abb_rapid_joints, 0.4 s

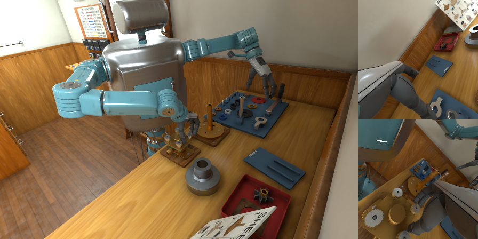R joints 101 20 -102 95 -61 51 131, 414 33 937, 0 0 -100, -37 93 0, 48, tips 6 7 124, 24 70 126, 6 70 125. L joints 122 86 -99 128 75 -73 45, 444 357 1051, 0 0 -100, -100 0 0, 96, tips 15 12 123, 24 -106 124, 6 -106 125. Torso joints 277. Base. Camera 958 -230 1397, -78 33 -54, 44 89 -9
T_ROB_R: MoveAbsJ [101.3,19.6,-101.6,95.0,-60.9,51.3,131.0], vmax, fine, tool0;
T_ROB_R: g_MoveTo 48.4;
T_ROB_R: Set_thumb [5.7,6.8,123.7];
T_ROB_R: Set_index [23.7,70.0,125.6];
T_ROB_R: Set_middle [6.2,70.3,125.1];
T_ROB_L: MoveAbsJ [122.3,85.8,-99.1,128.2,75.2,-73.1,44.6], vmax, fine, tool0;
T_ROB_L: g_MoveTo 96.0;
T_ROB_L: Set_thumb [14.6,12.1,123.0];
T_ROB_L: Set_index [24.1,-105.9,124.2];
T_ROB_L: Set_middle [6.4,-106.3,125.1];
Set_torso [277.4];
Set_base [0.0,0.0,0.0];

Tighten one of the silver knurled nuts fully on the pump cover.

T_ROB_R: MoveAbsJ [101.3,19.6,-101.6,94.9,-60.9,51.4,130.9], vmax, fine, tool0;
T_ROB_R: g_MoveTo 31.6;
T_ROB_R: Set_thumb [14.9,24.0,124.6];
T_ROB_R: Set_index [23.9,69.9,125.8];
T_ROB_R: Set_middle [6.8,70.7,125.1];
T_ROB_L: Set_thumb [14.7,12.1,123.2];
T_ROB_L: Set_index [24.2,-105.4,124.3];
T_ROB_L: Set_middle [6.3,-106.5,125.1];
Set_base [-0.3,0.1,0.0];
